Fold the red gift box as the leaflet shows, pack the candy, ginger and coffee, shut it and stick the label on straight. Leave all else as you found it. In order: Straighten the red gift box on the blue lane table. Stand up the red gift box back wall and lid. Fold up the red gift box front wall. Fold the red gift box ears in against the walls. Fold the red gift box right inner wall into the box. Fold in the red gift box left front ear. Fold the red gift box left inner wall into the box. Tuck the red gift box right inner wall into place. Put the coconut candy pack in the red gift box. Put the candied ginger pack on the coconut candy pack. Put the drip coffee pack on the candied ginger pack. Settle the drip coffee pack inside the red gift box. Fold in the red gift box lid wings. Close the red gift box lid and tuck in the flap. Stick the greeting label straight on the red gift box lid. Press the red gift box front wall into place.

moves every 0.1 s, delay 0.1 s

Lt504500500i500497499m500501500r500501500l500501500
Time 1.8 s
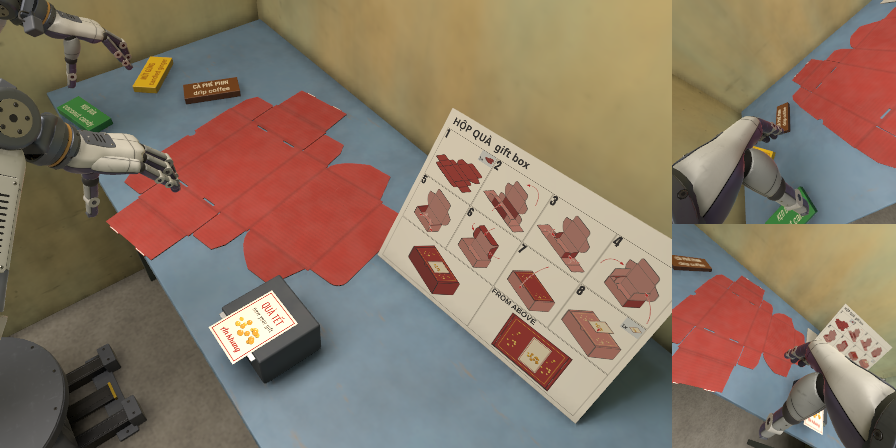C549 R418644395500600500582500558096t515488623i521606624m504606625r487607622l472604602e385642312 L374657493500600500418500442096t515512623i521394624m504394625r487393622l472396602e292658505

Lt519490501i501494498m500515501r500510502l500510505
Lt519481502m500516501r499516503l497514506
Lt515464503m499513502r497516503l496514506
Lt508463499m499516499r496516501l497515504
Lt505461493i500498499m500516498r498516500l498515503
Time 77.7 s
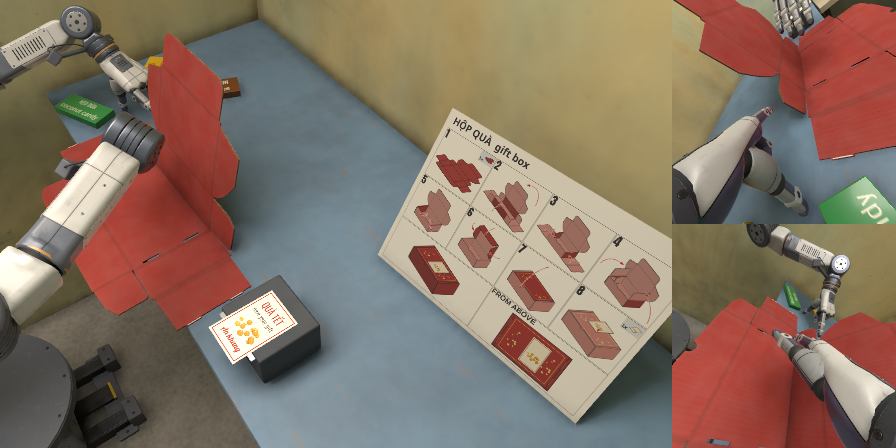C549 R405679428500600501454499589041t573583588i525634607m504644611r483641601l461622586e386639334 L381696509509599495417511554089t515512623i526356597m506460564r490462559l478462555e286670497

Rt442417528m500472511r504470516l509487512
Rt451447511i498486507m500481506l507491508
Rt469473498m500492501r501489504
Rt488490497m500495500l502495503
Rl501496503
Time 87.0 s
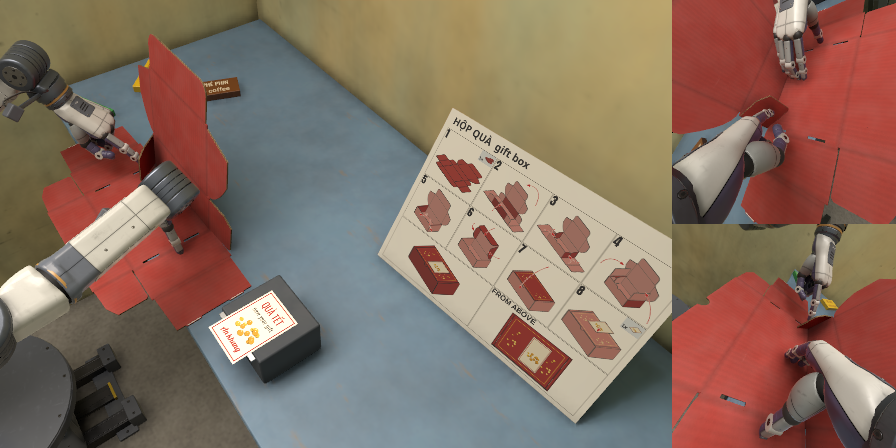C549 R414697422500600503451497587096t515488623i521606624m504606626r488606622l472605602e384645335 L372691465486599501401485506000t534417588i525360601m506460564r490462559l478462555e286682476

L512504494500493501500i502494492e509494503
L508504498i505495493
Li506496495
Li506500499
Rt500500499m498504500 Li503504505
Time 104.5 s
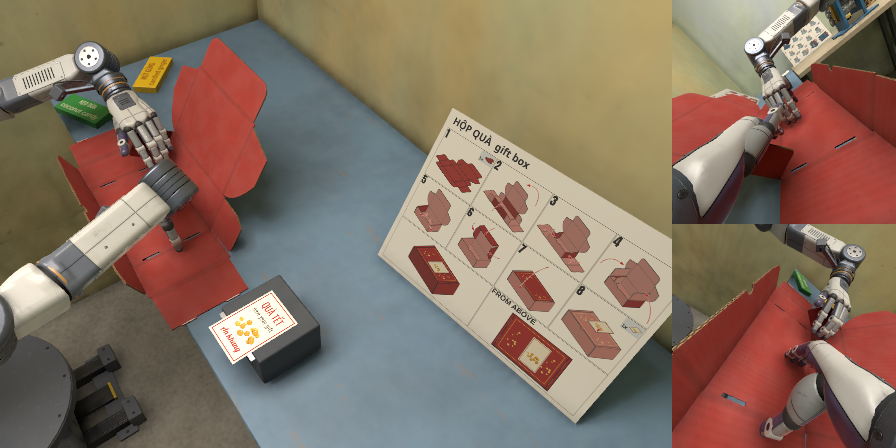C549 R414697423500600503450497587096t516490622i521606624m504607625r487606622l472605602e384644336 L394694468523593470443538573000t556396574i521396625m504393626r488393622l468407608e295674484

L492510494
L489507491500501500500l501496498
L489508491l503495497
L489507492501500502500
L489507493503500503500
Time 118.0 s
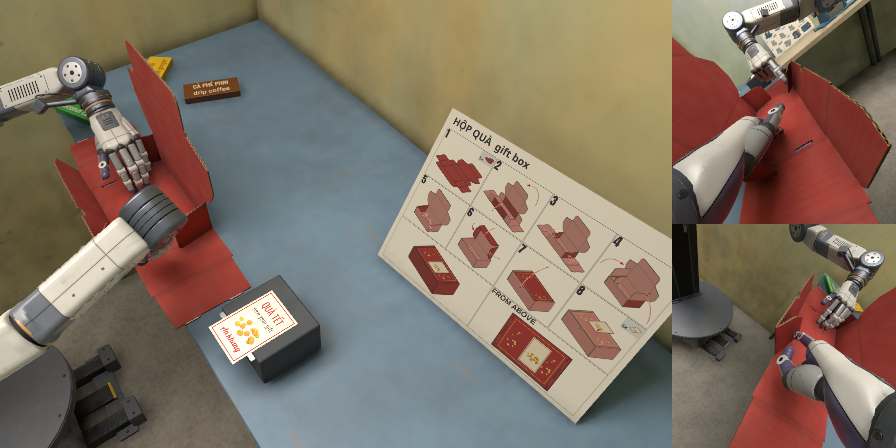C549 R415693395506600492440510579000t538583586i528641599m505540564r491538559l479537554e371663331 L382700461512597478442525577000t556396574i521394624m504392626r488393622l472410609e287678483

R511494485500518500500i492506491
R514490470500528500500i497503496
R509491459502532501500i503500500
R501496452504530501500i507499501
R497503451507526501500i506497504
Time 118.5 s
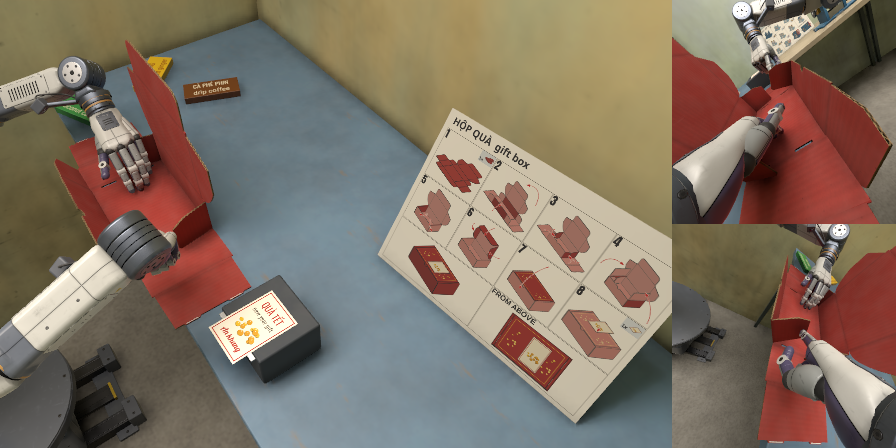C549 R418689382502600492472508596000t538583586i522648590m505540564r491538559l479537554e367664321 L382700461512597478442525577000t556396574i521394624m504392626r488393622l472410609e287678483

R496510452509522501500i503495506
R496517454511518501500 L500511500
R496521456513514500500e455512472 L500513500
R496523457513513500500e455514480 L500514500
R497520465511511500500e464511487 L501515500
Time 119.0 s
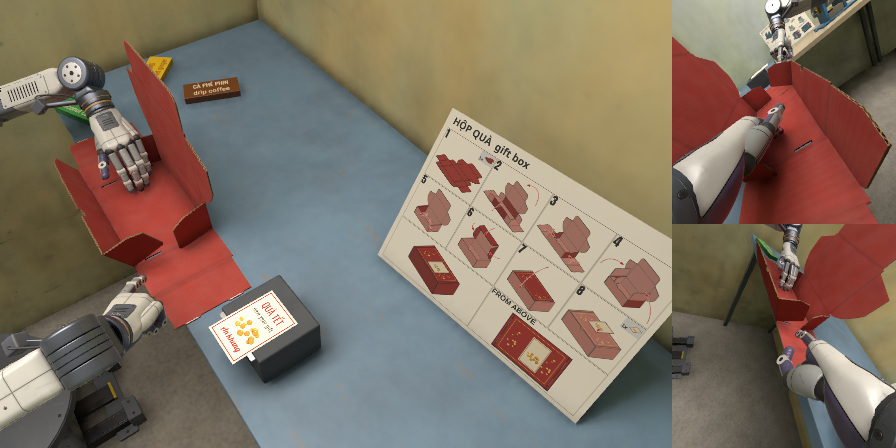C549 R415695359501599511505489599000t538583586i526643597m505540564r491538559l479537554e347669300 L382700461513597478442526577000t556396574i521394624m503392626r488393622l472410609e287678483

R499512481 L501515500499501505500
R501505495 Lm501503499l500489495
Lm502504499l501487494
L500514500500500506500l501487493
Lm503506500l502494497
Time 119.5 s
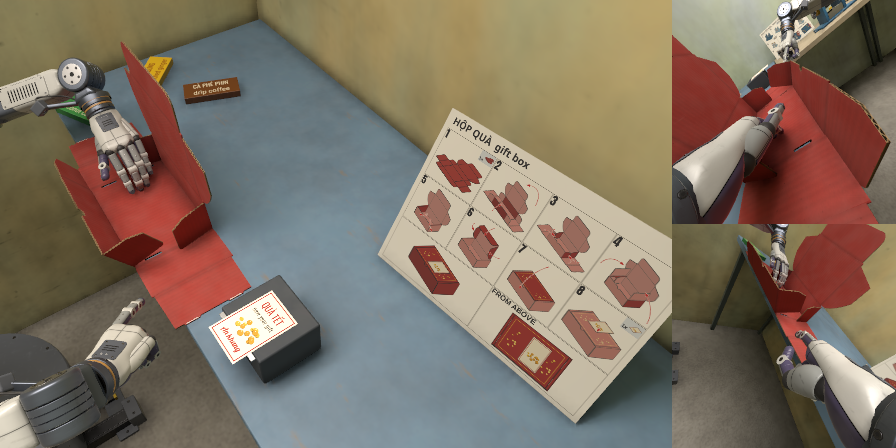C549 R414699352503598518513482598000t538583586i526643597m505540564r491538559l479537554e338671296 L382701461514596478443526578000t556396574i521394624m504393624r488393622l472399604e287679483

Lm503507502l501503502
Li499503501m503507503l500506503
R502504500501501500500
R498520492509508499500 Li499500500m499501502
R495539483517516497500 Li500501500m497502502
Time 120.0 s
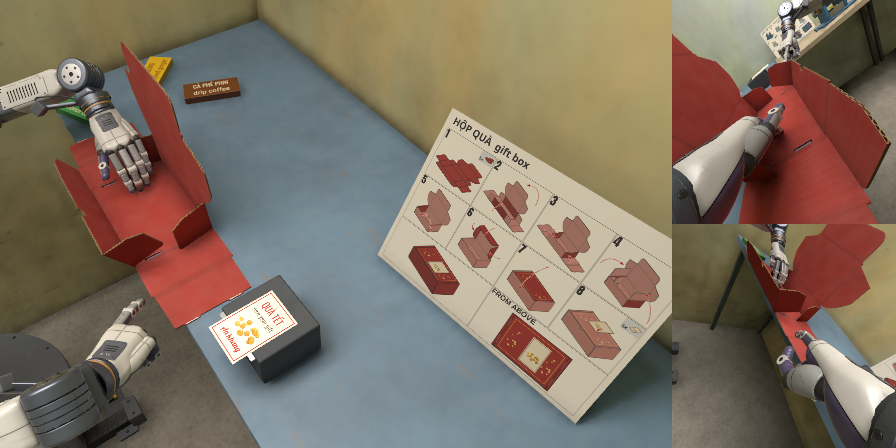C549 R414700352503598519514481597000t538583586i526643597m505540564r491538559l479537554e338671297 L382701461514596478442526577000t556396574i521396625m505393625r488393622l472402605e287679483

R498553485519515496500 Li500503501m496503502
R507554498515509496500 Li501501501m496504502
R518538519508503498500 Li500502501m497505502
R524517532503501499500 Li501501500m498506502
R519494528
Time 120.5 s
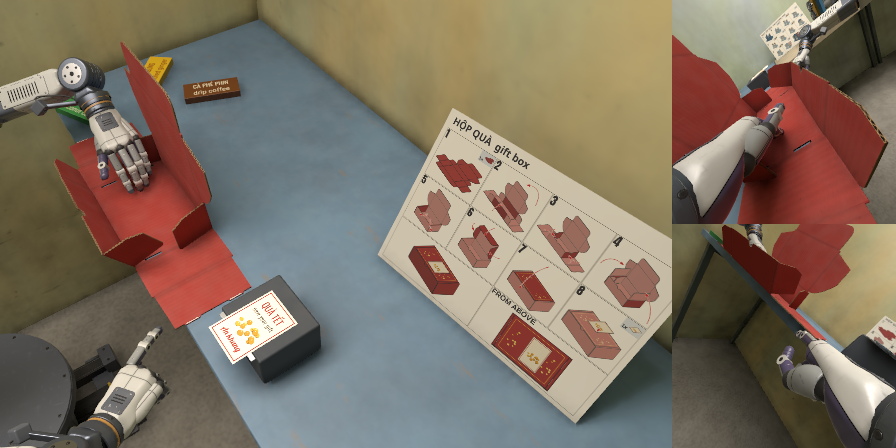C549 R417720353513590541528457586000t538583586i526643597m505540564r491538559l479537554e326682306 L382701461514596477443527577000t556396574i521397625m503393626r488393622l472402605e287679483

R508481515
R502469506499498501500 Li500494498m501501499
R502461506498496501500i500501499 Lm502501499
R505457511496492501500 Li499493497m503501499
R506456517496488501500 Li499494497m503502500
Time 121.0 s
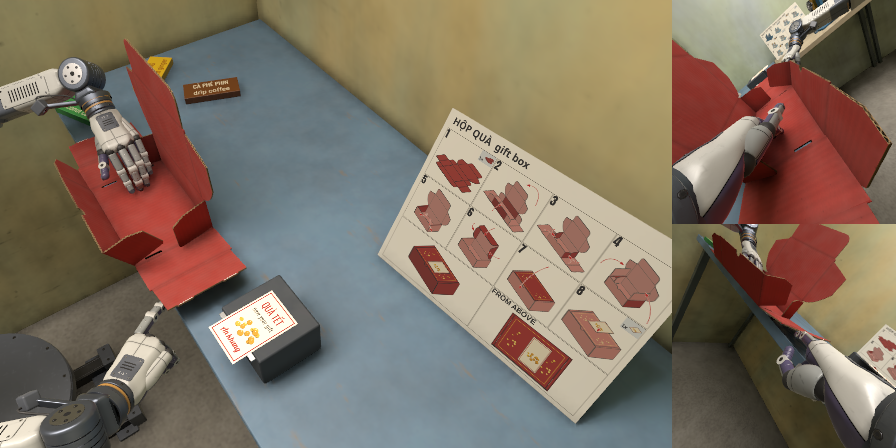C549 R420707359511591540525459588000t538583586i526642598m505540564r491538559l479537554e332680307 L383700461514596477443526577000t556396574i521394624m504392624r488393622l472402605e287678483

R507459523495483501500i501502498 Li500499499m502504502
R507462529495481501500i501503496 Li501500500m501506503
R506467534495480501500i502504495
R504472537495480501500i502505495
R502479539496481501500i501503497
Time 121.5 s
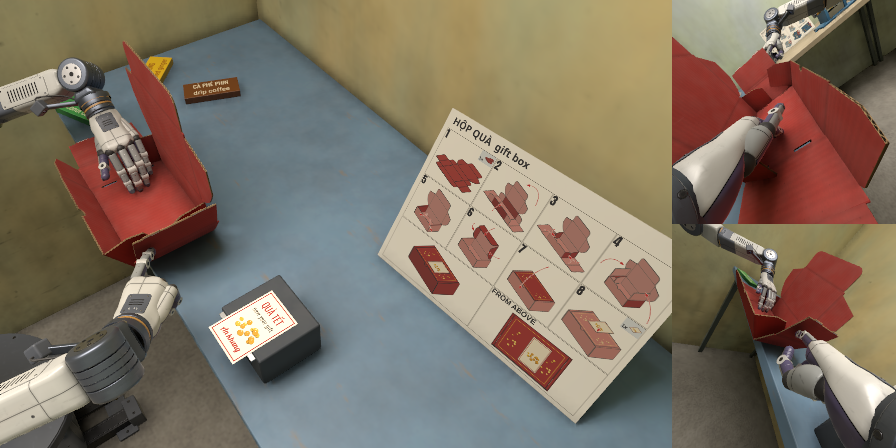C549 R421688372500594533498467594000t538583586i527644596m505540564r491538559l479537554e350672308 L382701461514596478442526577000t556396574i521396625m505392625r488393622l472402605e287679483

R500486538497482500500
R499494527499488500500i499499502
R501498513i498497504
R502501503i498497503
R502502501i498501498
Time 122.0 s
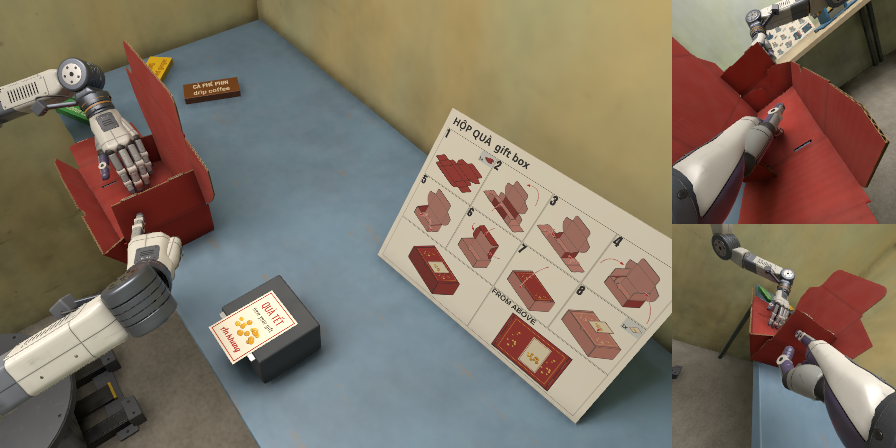C549 R421682384493595529478470593000t538583586i527644597m505540564r491538559l479537554e363667317 L382701461514596477442526577000t556396574i521396625m505392625r488393622l472402605e287679483

Ri500504494 L500514500
Ri501504494
Rt501488514i500487512m500498513r500497512l502497509
R503502500504502501500t488444538i496438532m500521551r498515549l501502536
R504502498508505501500t480420538i495431532m499554560r495555562l497529553
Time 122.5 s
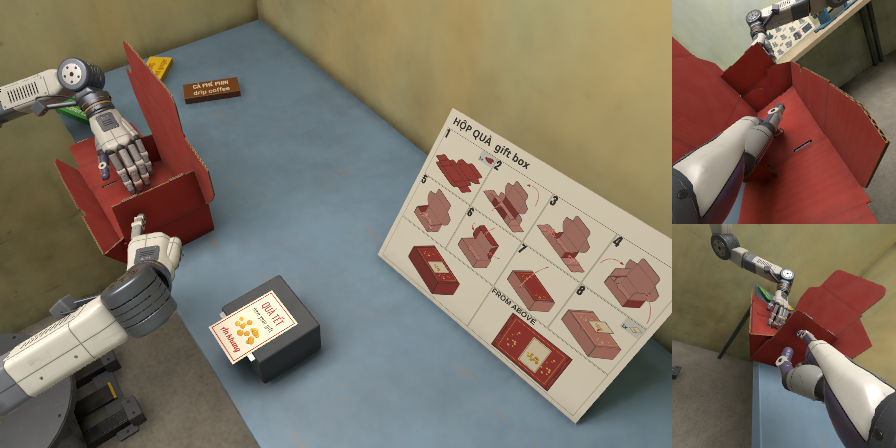C549 R421682384493595530478470593000t539578593i525639601m505538571r491535565l480535559e363667317 L383701461514596477442527577000t556396574i521396625m506392625r488393622l472402605e287679483

R504503496511506501500t479426524m499559544r495558548l489560542
R504502496511506501500t487455504i498476504r499544516l492560517
R505503496511507501500t493481497i499505500m499520500r501517500l500534499
R505503496512507501500t496493498i500519498m500511499r501511499l501513495
R504503497512507501500i501522497m500508499
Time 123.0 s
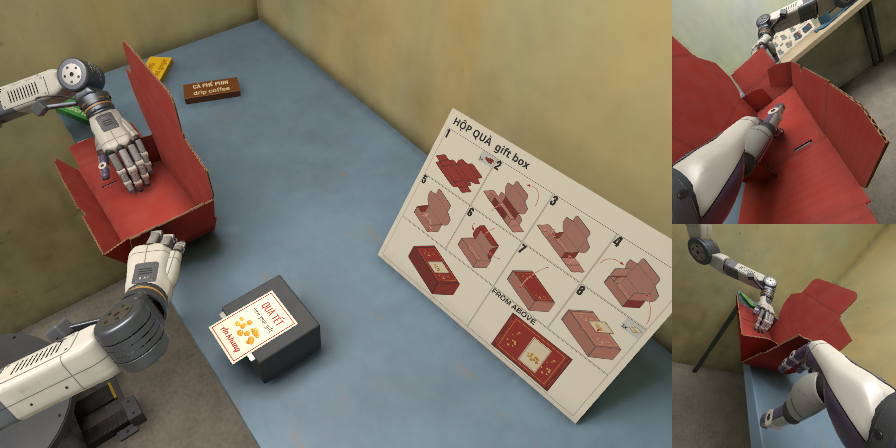C549 R422682382496588547489453587078t517497625i520579628m504598625r487593622l471595607e357671316 L383701461514596477442527577000t556396574i521396625m506392625r488393622l472402605e287679483

R504502498512506502500i501515498m500501500
R504502498511506502500m500498501
R504502498511506502500m500497501
R504503499511507501500
R503501501511507501500i500501500m500499500
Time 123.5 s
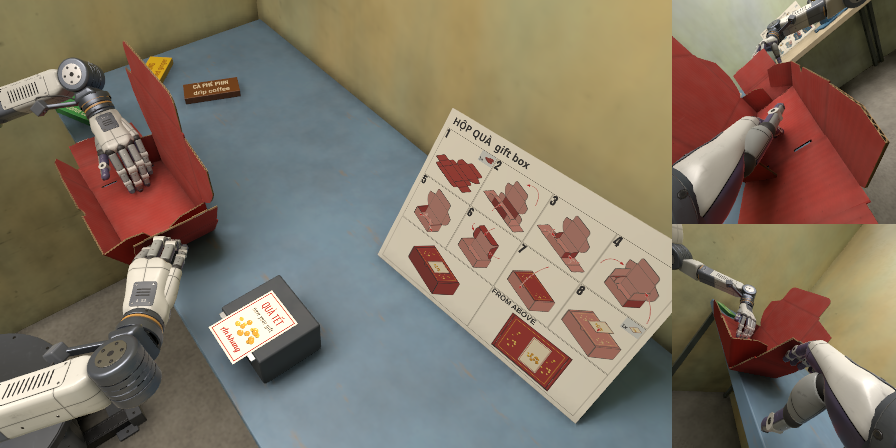C549 R423682381500576564499436576090t515494624i521598626m504600625r487600622l473596606e350677317 L383701461514596477442527577000t556396574i521396625m506392625r488393622l472402605e287679483

R494494510508508501500
R483484521504509500500
R474480530501509500500i500501499
R471483532500508500500e471515508
R474490529499507501500
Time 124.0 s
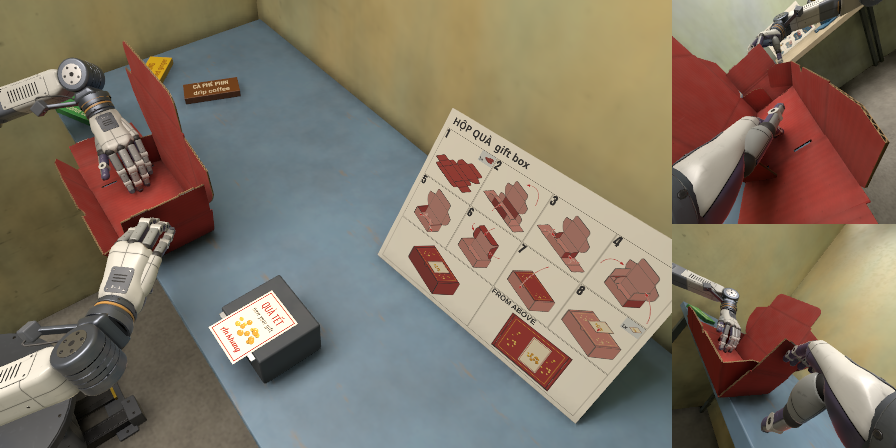C549 R416675390510570570510429570090t515494624i521598626m504600625r487600622l473596606e340683320 L382701461514596477442527577000t556396574i521395625m506392625r488393622l472402605e287679483

R477497523498508501500i501502499
R475502516497512501500i501503500
R471506512498518501500
R469508509499521500500i502502500
R471509508499520500500e441508508
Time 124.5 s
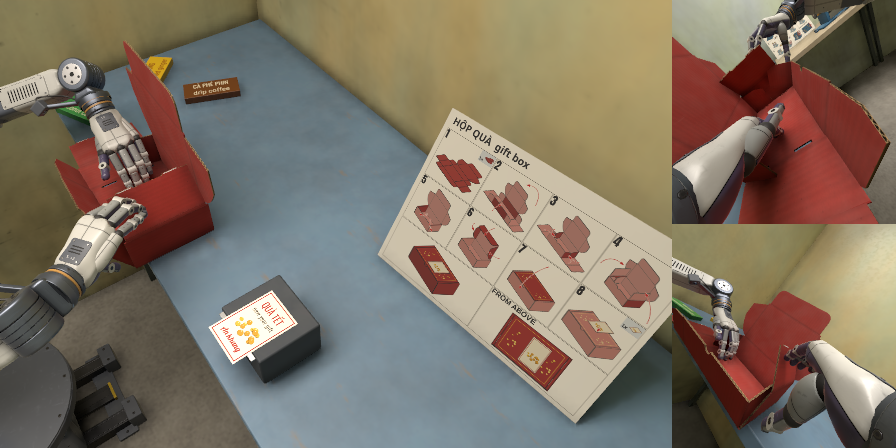C549 R403674398524573564526431568092t515494624i520602625m504600625r487600622l473596606e323689322 L383701461514596477442527577000t556396574i521396625m506392625r488393622l472402605e287679483

R479508508498519501500i502498500e452503506
R488506509498518501500i502497501e466501508
R503504513498514501500i502496501e488503513
R515503519498509502500i502496501l500503499e508504516
R523503521498505501500i502496501e524503511
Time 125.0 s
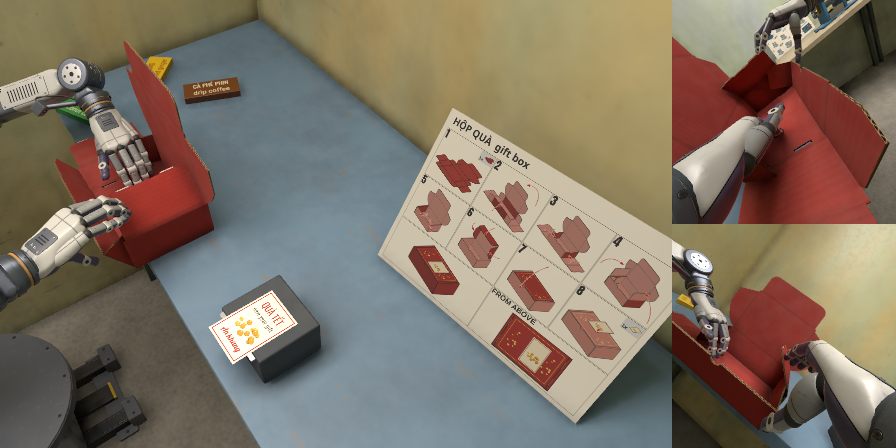C549 R397676402541574553545432558091t515494624i521601625m504600625r487600622l472597606e302692326 L382701461514596477442526577000t556396574i521395625m505392625r488393622l472402605e287679483

R524504519498502501500e529500502
R519504514497499500500i501498501e528499496
R515503511496498500500e525497494
R509505510492497501500
R505507510487496503500
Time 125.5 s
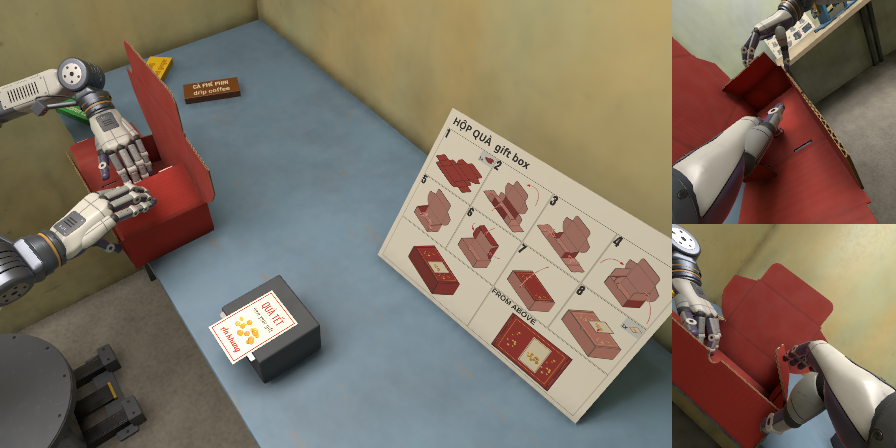C549 R405676409542576550547435560091t515493624i522598626m504600625r487600622l472599605e314692328 L383701461514596477442526577000t556396574i521395625m506392625r488393622l472402605e287678483

R503509510484496504500i499500500
R503509509483498505500t500502501
R503509508483499505500t500503501
R503509508482499505500
R504509507482499505500t500503501
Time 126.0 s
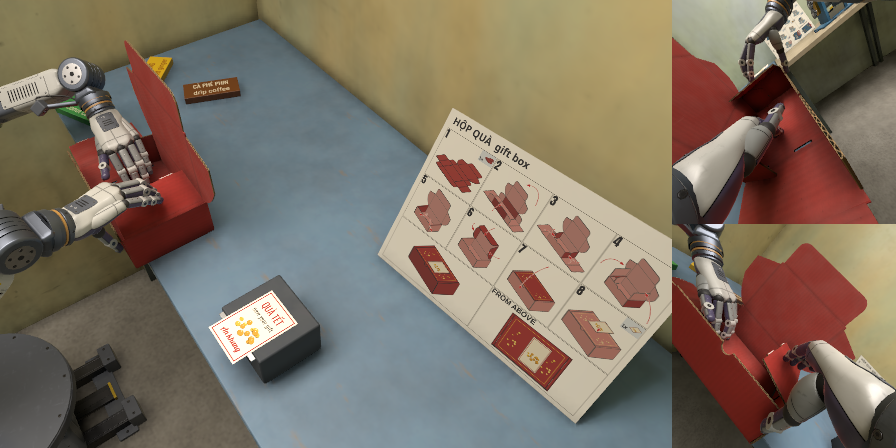C549 R405679412534589530548456576091t515493624i521599626m504600625r487600622l472599605e326690332 L383701461514596477442526577000t556396574i521395625m505392625r488393622l472402605e287678483

R505509505484498506500i501500500
R504507503490498505500t500503501
R503506502495499503500i501501500
Ri500499500m500499500r500495500l500496502
Rt499507501i500497500m500498500
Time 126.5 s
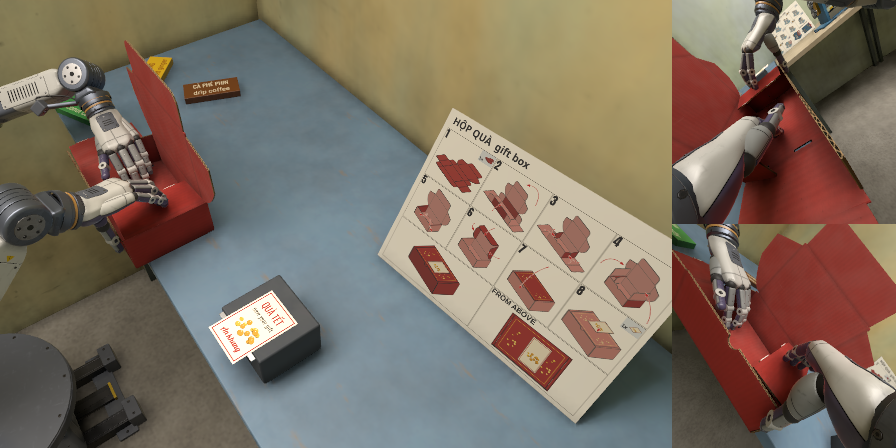C549 R405682412528595514548473583091t516494625i521599626m504600625r487600622l472599605e336688336 L383701461514596477442526577000t556396574i521395625m505392625r488393622l472402605e287678483

Rt499511502i499494501m500497500
R503504499500495501500t500521502i500490502m500494500
R502504496500485503500t501534500i499483502m500490500
R502503491501476504500t501538498i500481501m501490500e519489476
R502503487502471505500t501535496i500482500m501491500r500497500l500498501e523486475
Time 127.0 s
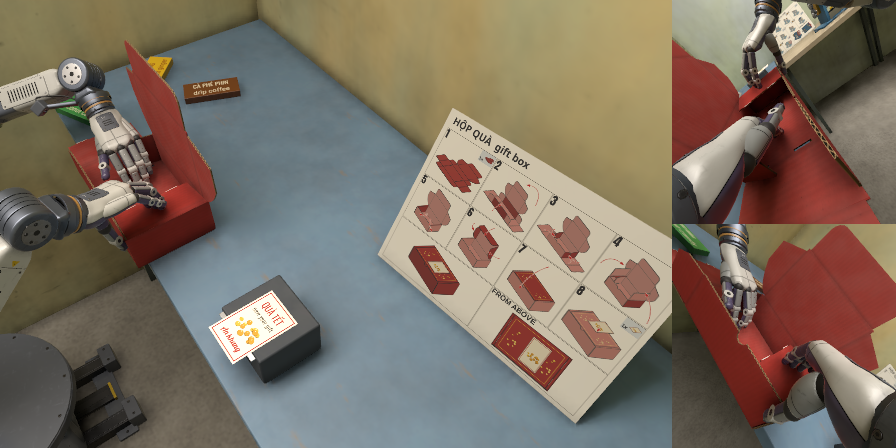C549 R405682411525595517538474589067t516509627i520590627m504593625r487595622l472595607e338687333 L383701461514596478442526577000t556396574i521395625m505392625r488393622l472402605e287678483

R502502487502469506500t501527494i500486499m500493500r500495500l500496501e524484479
R503501488502468506500t501531486i500474493m500478497r500489500l500491502e526483486
R506500493503469506500t501530485i500471492m500475496r500479500l500480502
R510501502503470506500t500523488m500479497r500477500l500478501
R513502511501471506500t498511495i500487497m500490499
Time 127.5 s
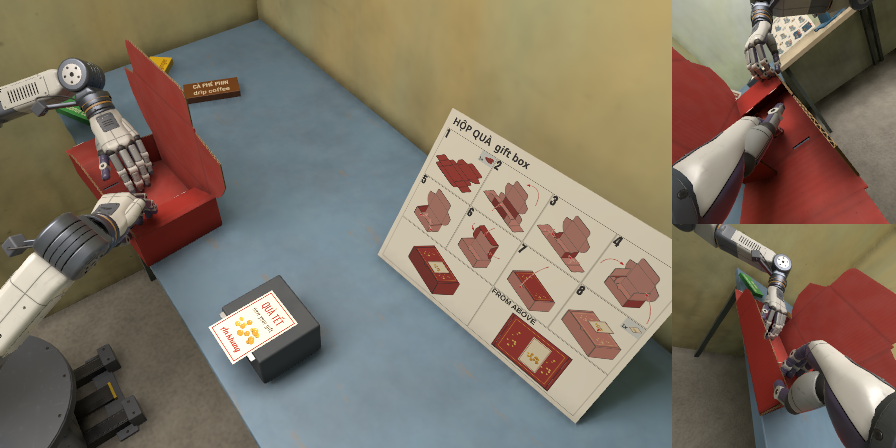C549 R404682406504596529492472596010t522544619i520565624m504571623r487579622l472580610e350680325 L383701461514597478442526577000t556396574i521395625m505391625r488393622l472402605e287679483

R513503518500473505500t496510495
R512506521499475504500t494508497i500492498m500498500
R512511521499477502500t493504499i500496499m500501501
R513515518497481499500t490498501i501502500m500503502
R513519516493487497500t489493503i501506502m500504502 Lm500503500
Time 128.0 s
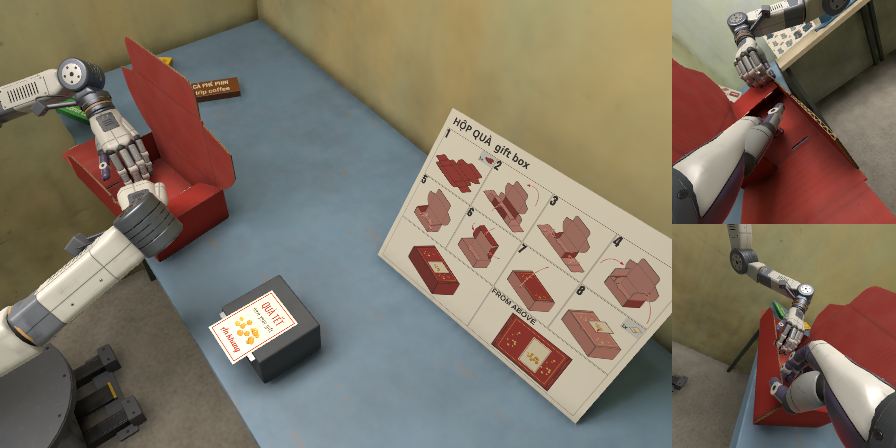C549 R409683412487596526456471585003t528543619i520558622m504564623r487567622l472569609e366670337 L383701461514597478442526577000t556396574i521395625m504392625r488393622l472402605e287678483

R512520513491492496500t488488504i501508502m500505501 Lm500505500
R511520510493495496500t487485505i501508502m500504501 Lm500506500
R509516506496497497500t488494503i501499501m500497501l500495500 Lm502508500
R508513504 Li500498499m502509501
R508512504498499499500m500496500 Li499497499m503510502
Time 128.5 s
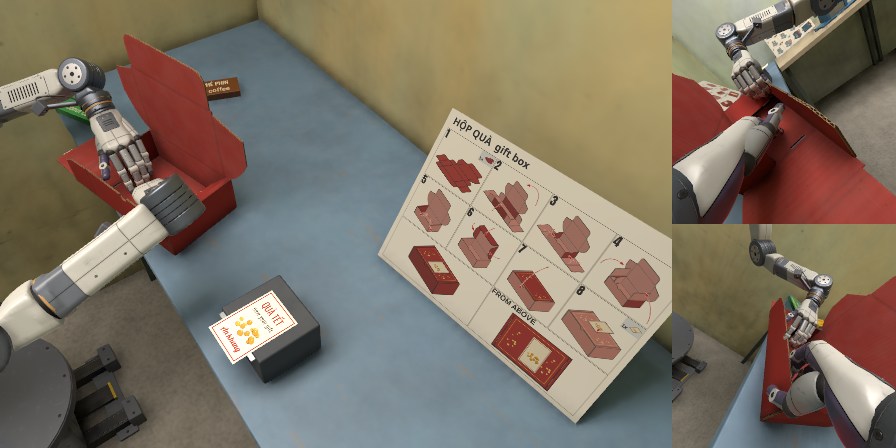C549 R413688416490598515446482582020t525533623i520567625m504568625r487568622l472566609e372664344 L383701461513597478442526577000t556396574i521395625m503393624r488393622l472402605e287678483

R509514504498499499500l500498500 Li499496498m503510503
R509514504498498498500 Li500494497m504508504
R509514503498498498500 Li500498499m504507504
R508514503 Li501499500
R508514502t490500500i500497499m500498500r500499500l500499500 Li501500500
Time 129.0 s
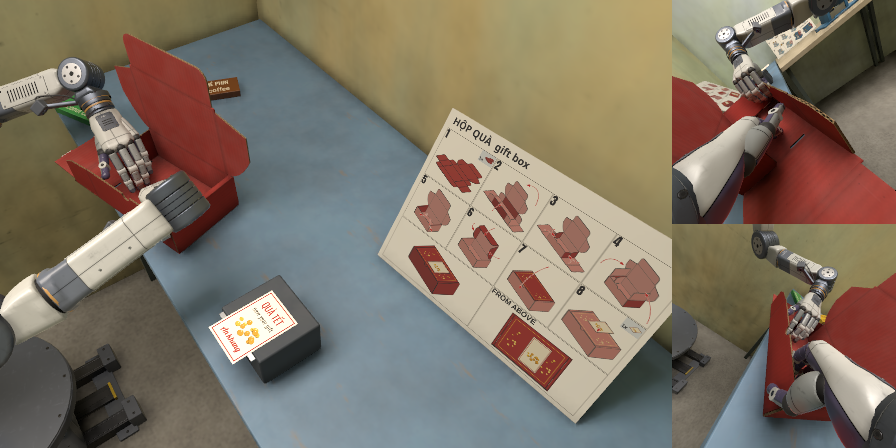C549 R415690416493599511445487582016t526535622i521564625m504565625r487567622l472563609e374662346 L382700461514596477442527577000t556396574i520394624m504392626r488393622l472402605e287678483

R507514500 Lm504510502
R506513499 Lm504510501
R506511499 Lm504508500
R506510499500499500500 Lm504507500
R506509498 Lm502507500
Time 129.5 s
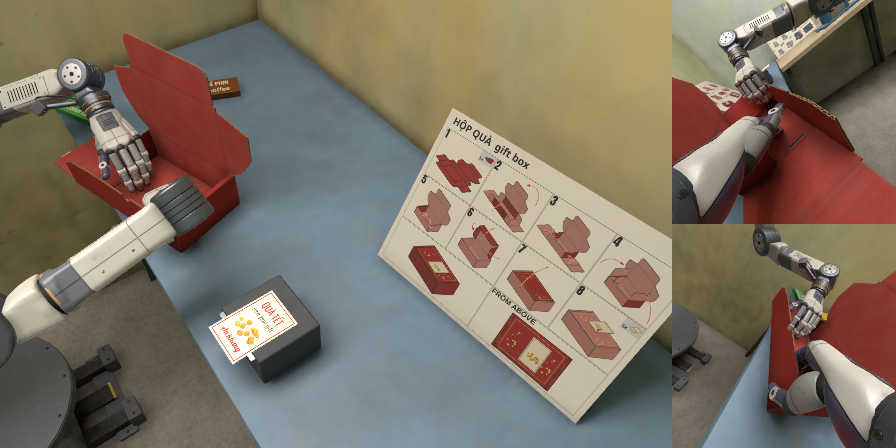C549 R417693415493599511445487582013t526536622i520563625m504563625r487566622l472564610e374662346 L383701461514596477442527577000t556396574i521394624m506393625r488393622l472402605e287679483

R507508498t490501501i500497500r500499500 Lm500507500
R507507497 Lm498508500
R507507496t491502500i500495499m500498499r500498500 Lm497509501
R506507497t491503499i501493498m500497499 Lm496510502
Rt492504499i501491498r500498499 Lm495510503
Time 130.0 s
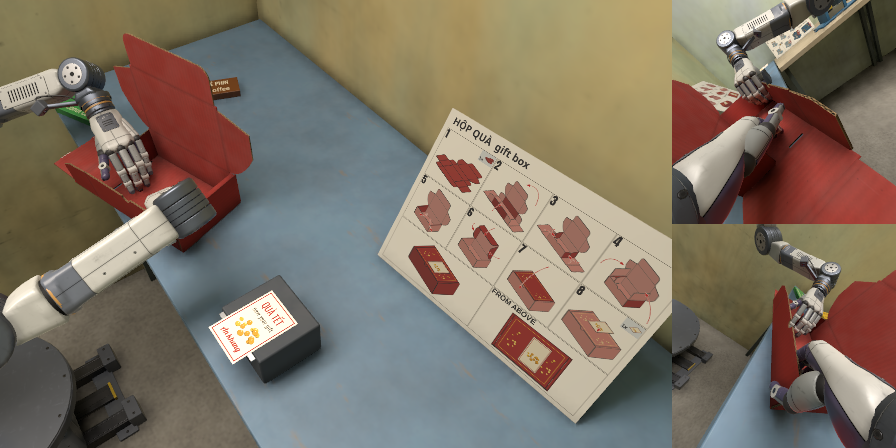C549 R418693414493599511444488582010t525539622i520565625m504563624r487565622l472565610e374662346 L382701461513597478442526577000t556396574i521394624m505393624r488393622l472402605e287678483

R505506498t492504499m500498500r500498499
Rt492505499i500490498 Lm496509504
Rt492506498i500489497m500498500l501497499
Rt492508498i500487497 Lm498509503
Rt492509497m500497499 Lm499509502
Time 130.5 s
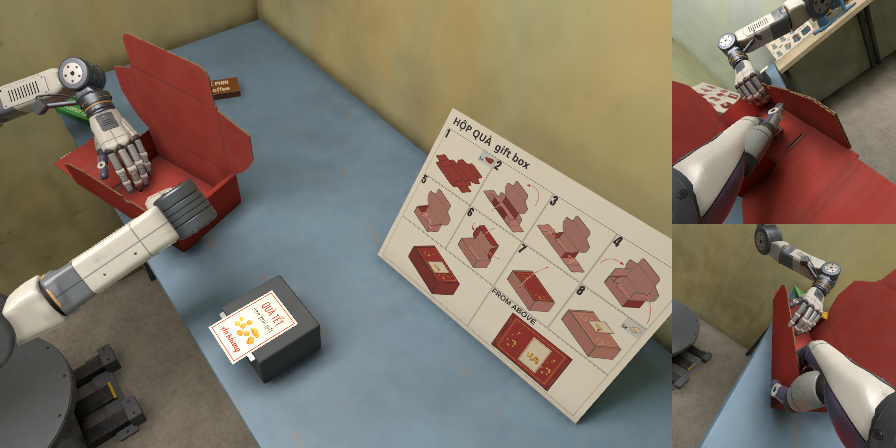C549 R418693414493599511444487582006t525541621i520565625m504559624r487564621l472564610e374662346 L382700461513596476443527578000t556396574i521394624m503393626r488393622l472402605e287678483

R504503500497499499500t493510496i501486496 Lm501510501
R503499501493499496500 Lm501508500
R501495503489499493500t493511495i501484495m500497499r501499500l501498500 Lm502506499
R500490503487499491500t493512495
R499488503487499491500t493514494i501483495
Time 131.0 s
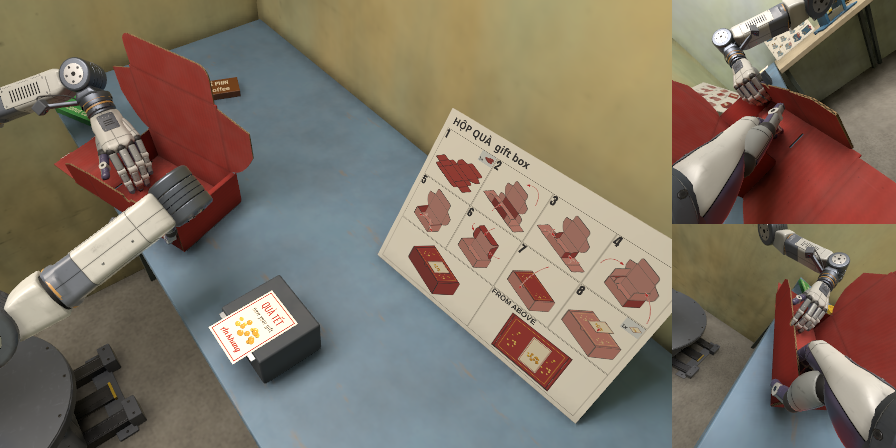C549 R418692414500600501444499583004t525542621i520564626m504557623r488563621l472563609e375661346 L383700461513596477443527578000t556396574i521394624m505394624r488393622l472402605e287678483

R499488503487499491500 Lm500506502
R500492503489499493500t493515494i501481494m500497499r500498500l500498500 Lm499507504
R500499503 Lm498507504
R500504501t492509496i501483494r500499500 Lm497507504
R501504500t492504499i501486496m500499500 Lm496507504
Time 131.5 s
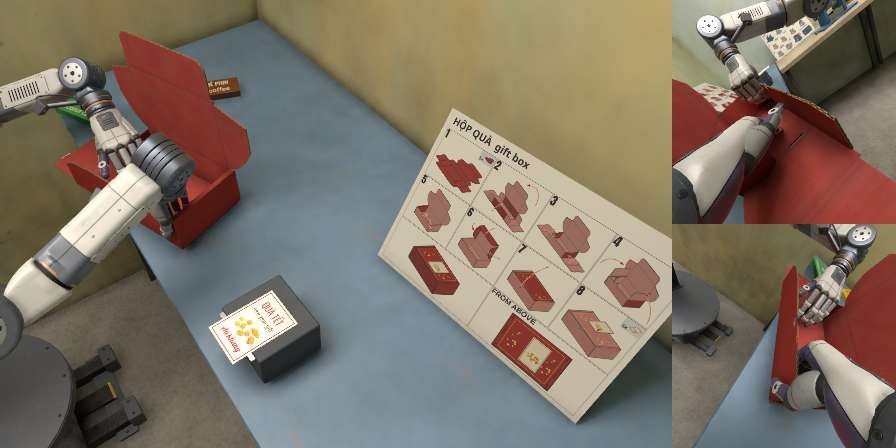C549 R418690415510598485446518582002t525544621i520565626m504557623r488561621l473561609e377658348 L382700461514596476443528577000t556396574i521394624m505392625r488393622l472402605e287679483

R501504499t491499501i501489497m500501501
R502505499t491496502i501491498m500502501r499501500 Lm496508503
R502505498 Lm497509502
R503505498 Lm497510501
R503505497501498502500 Lm498508500
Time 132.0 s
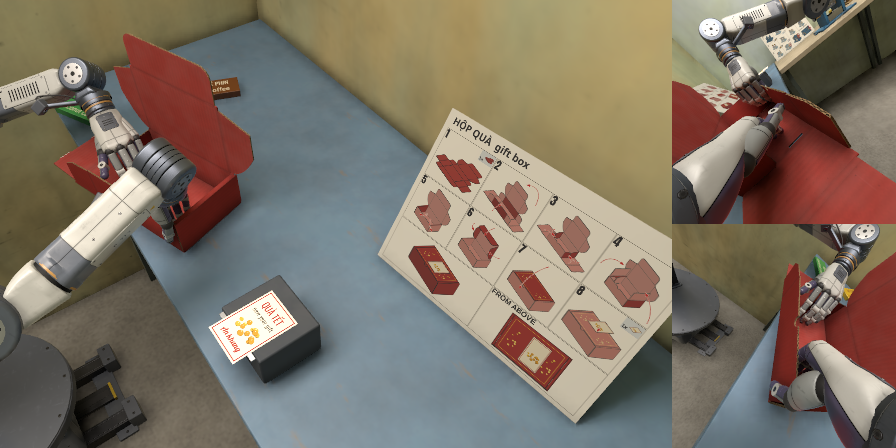C549 R418692414510598486446518582007t525540623i520566627m504558624r487562621l473561609e376659347 L382700461514596476443527578000t556396574i521394624m503393626r488393622l472402605e287678483

R503505496506498505500 Lm498506500
R504506496510498508500 Lm499506499
R504507496512498509500 Lm500506499
R504507496512498510500 Lm501507500
R504508496512498510500t491501500i501490498m500499500 Lm502507501
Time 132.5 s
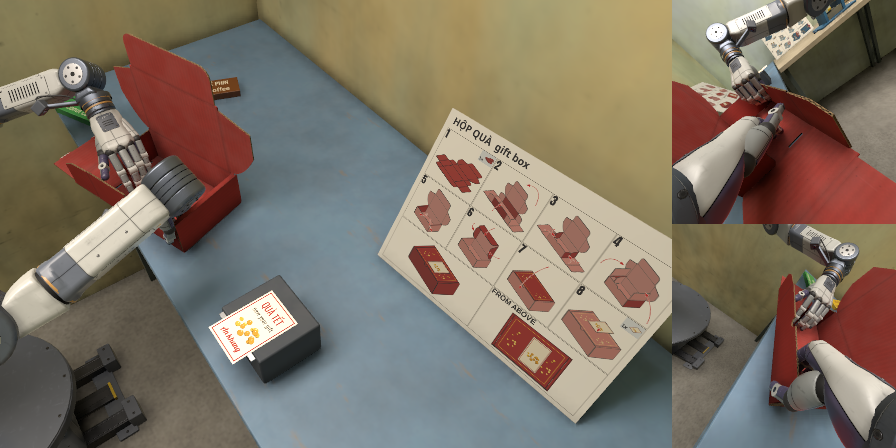C549 R418692414502600499445501583008t525539623i520565626m504558624r487562621l473561609e375660346 L382701461513597477443526578000t556396574i521394624m503393624r488393622l472402605e287678483

R504507497510499508500t491502499 Lm502507503
R503506498506499505500t492504499i501489498 Lm502507504
Rt492505498i501489497m500499500 Lm502507504
Lm502507504
Rt492507497i501488496m500498499
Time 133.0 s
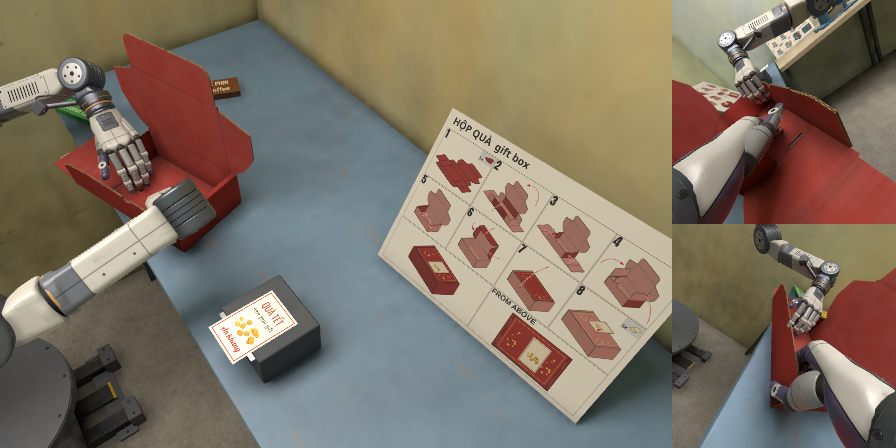C549 R418693414494599511445488583006t525540623i520564627m504557624r487562621l472562610e374662345 L382700461514596477442527577000t556396574i521394624m504393626r488393622l472402605e287678483

Rt492508497i501487496 Lm502508503
Rt492509497m500498499 Lm502509501
Rt492510497i500486496 Lm501508500
R503504500t492511496r501499500 L501512499499500504500m501505499
R502502500500499501500t492512496m500498500 L503508499496499501500m501505499
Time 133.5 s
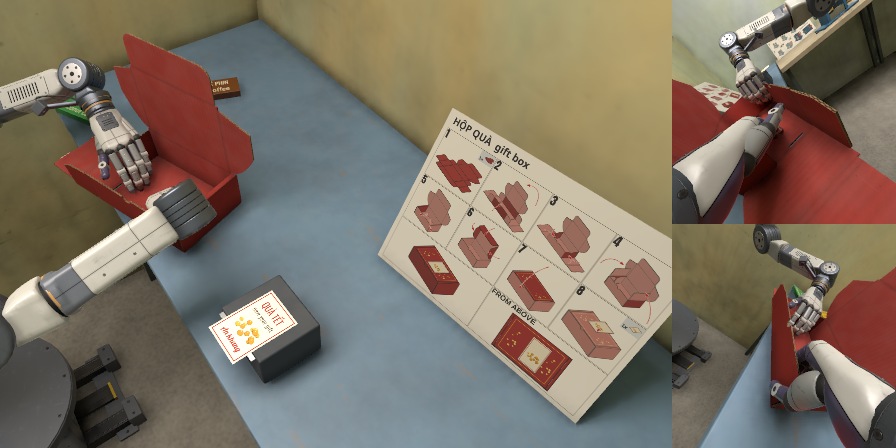C549 R418693414494599511445488583004t525541622i520564626m504556624r487562621l472562610e374662345 L383700461514596477442527577000t556396574i521394624m504394626r488393622l472402605e287679483

R498500499500502500500t493513495i501484495m500498499 L504506499495499500500
R490500495500505500500 L503506500496499501500m499500499
R484500492501507501500t494515494i501483495m500498499r500499500 Lm499497500
R481501490501508501500t494516493i500483494 Lm499496500
R481501490500509501500
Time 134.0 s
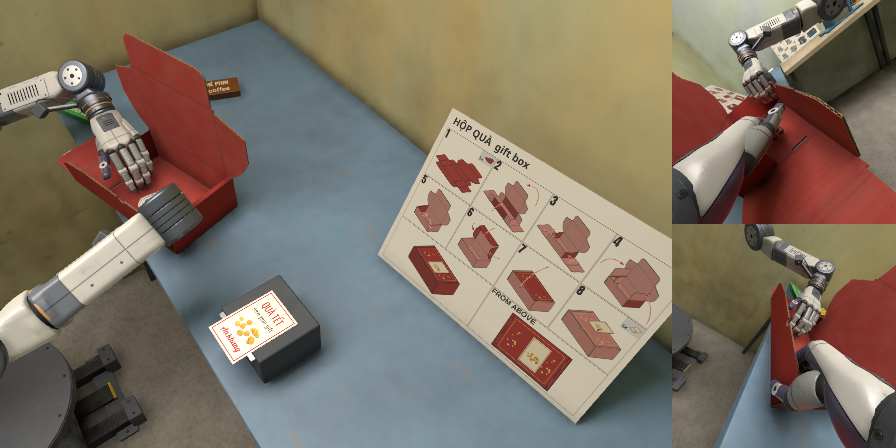C549 R414693412495599512452487587003t525541622i520564627m504554623r488561621l472562610e371665341 L384700460518595474442532575000t556396574i521394624m504396625r488393622l472402605e286680482

R481501490500509501500t494517492i500481493m500498499r500499500l500497499 L501506501
R481501492500508501500t494518492i501480493m500497499r500498500
R481501492500508500500
R480501493500508500500t494519491i500479493
R479501493500509501500t494520490m501498499r500498499
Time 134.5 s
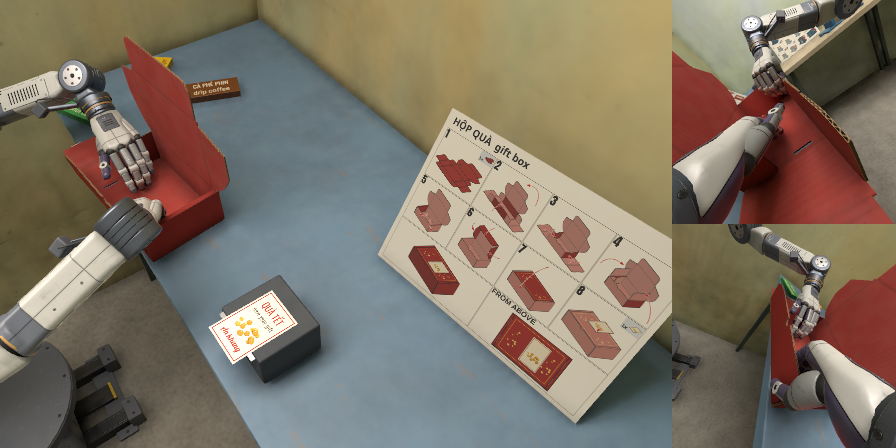C549 R405693409497599513467487594000t525543621i520564626m504553623r488559621l472561609e362672331 L384700460517595474442531575000t556396574i521394624m504394625r488393622l472402605e286680482

R484500494500507501500t494521490i500478492 L500507501499500504500
L499509502501500507500
R498501499t494520490i501477491m500497499 L498511502503500508500
Rt494521489i501476491 L498513503503500508500
Rt495522488m500497499r500499500 L498514502502500507500m500500501
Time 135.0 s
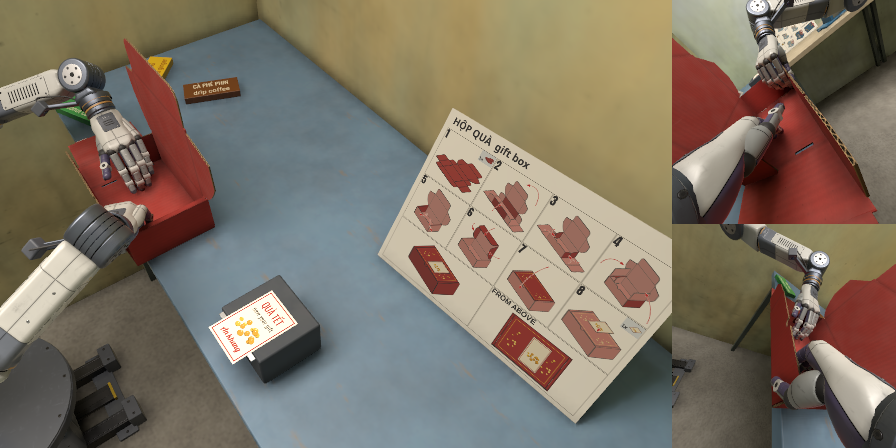C549 R400693407498599513476487596000t525547620i518563626m505551622r488558620l472561609e356676325 L383701461514597478441526576000t556396574i521394624m504393624r488393622l472402605e287679483

Rt495522487i501475490 Lm499502502
Rt493523487i498474490m500497499r500499500 L499515501m499505503
Li499505502m498508504
Li500501501m497509504
Lm497510504
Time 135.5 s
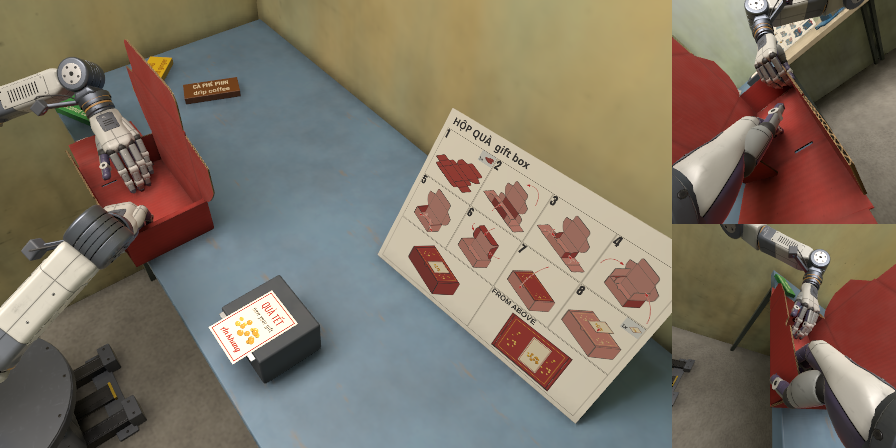C549 R400693407498599513477487596000t529548620i522563627m505549622r488556620l473560609e356676325 L383700461513597478441525577000t556396574i521395625m505391625r488393622l472402605e287678483

Li500498499m496513503
Rt495523487i498476491m500497499r500499500l500499500 L500515500i500496498m496514501
R501499498499498501500t494518491i498478492m500501500r500502500l499502501 Li500496499m496513501
R503498495499499502500t492496501i499495497m500509501r499511502l499508501 Lm496512501
R503498495499501502500t490471505i500513499m500529504r499521502l499517501 Li500497499m497512501
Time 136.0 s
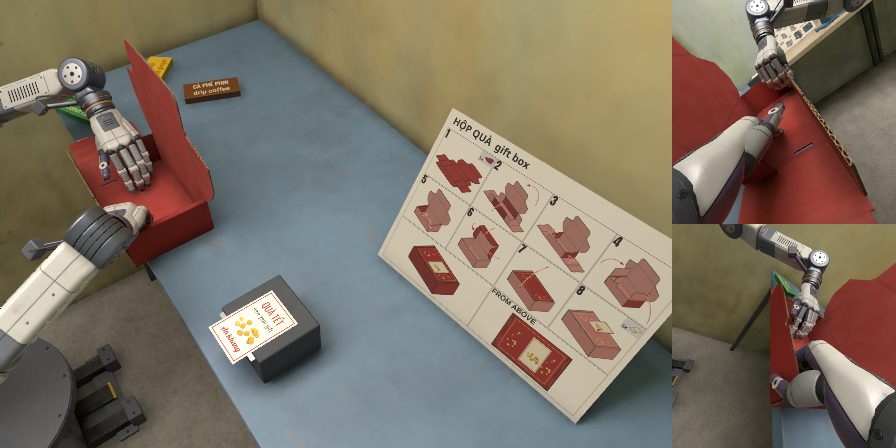C549 R400693407498599513477487596000t529549620i521563627m504550622r488557620l473561609e355676325 L383700461513597477442526577000t556396574i521395624m503393625r488393622l472402605e287678483

R503498497499504501500t489468505i500518499m500524503r500518501 Li500501500m497513501
R501498499499506500500t486461502i501517498m500520501l499512500 Lm498514501
R501499501500507500500t492480500i500513499m500511500r500508499l500510499 Lm500515502
R501501502500507501500t497492500i500503500m500506500r500506500l500511498 Lm501514502
R502502502500506501500t501502500i500499500r500505500l501509498 Li500501501m502513503
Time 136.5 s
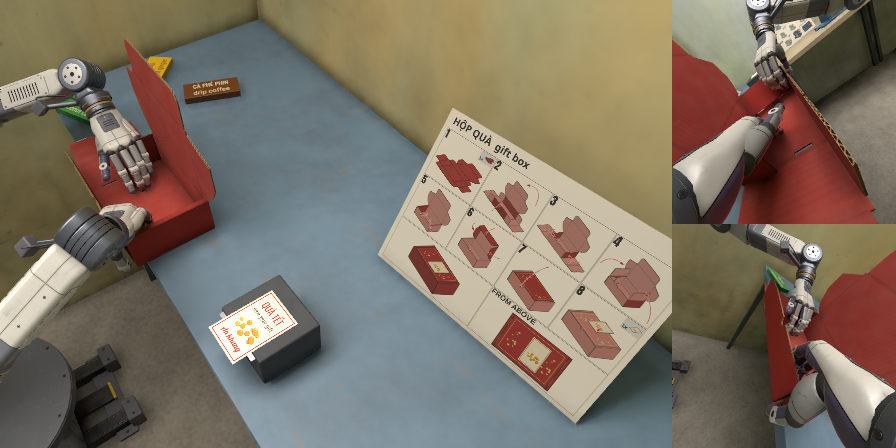C549 R400692405499599513486487598058t514509624i521584625m504580625r488580621l472582610e354676324 L383700460513597478441525577000t556396574i521395624m503393624r488393622l472402605e287678483

R502502501i500497500r500503500l500501500 Lm502512503
R502502500499502500500l500497501 Lm503511503
R502502499r499500500l500496501e498502501 Li500499500
R503502498r499499500
R503502498500499501500r499498500l500498500 Lm501513503
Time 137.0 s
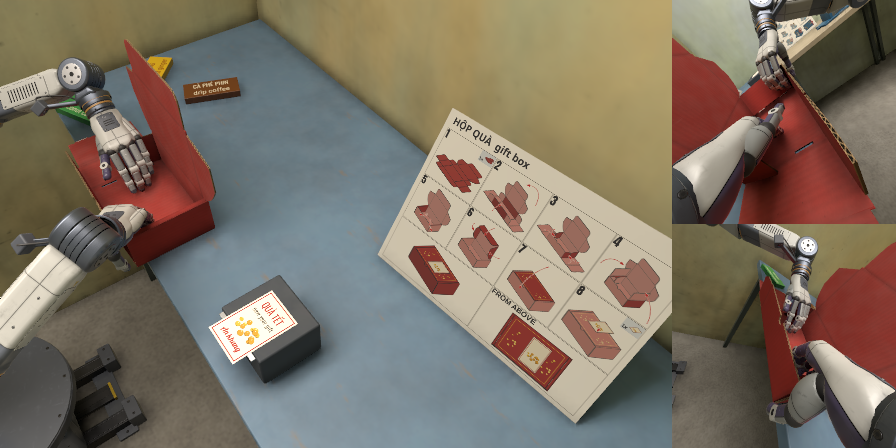C549 R400692405499599512491488599055t515512624i521582625m504581626r488584621l473586609e353677323 L383700461513597478441525576000t556396574i521395624m505392625r488393622l472402605e287678483

R504502497500498501500 Lm500514503
R504502496500497500500r500497500l500497500 Lm499515502
R504502496500497500500 Lm498516502
R504502496500496500500r500497500l499497500
R505502497500495501500l499497501 Lm498516501
